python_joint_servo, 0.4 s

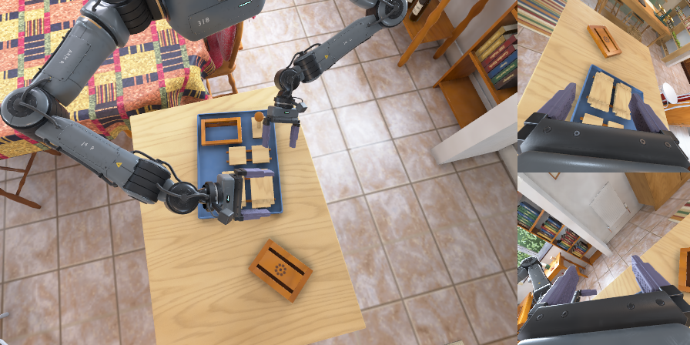R joints 91 60 -98 97 -20 30 -70, 599 -155 381, 31 87 -38, 71 -48 -51, 94. L joints 63 41 -107 127 8 -55 -79, 431 -3 184, 67 -48 -56, -31 -87 38, 94. Torso joints 726. Base. Camera 738 -250 1079, -27 15 -95, 48 88 0
right.servo_j([1.594, 1.047, -1.704, 1.701, -0.348, 0.520, -1.227])
right.gripper.move(0.094)
left.servo_j([1.104, 0.718, -1.868, 2.211, 0.138, -0.967, -1.387])
left.gripper.move(0.094)
torso.move(0.726)
base.move(0.000, 0.000, 0.000)

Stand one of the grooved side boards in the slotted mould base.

right.servo_j([1.633, 0.908, -1.751, 1.468, -0.436, 0.693, -1.309])
right.gripper.move(0.057)
left.servo_j([1.072, 0.522, -1.868, 2.039, 0.006, -1.069, -1.413])
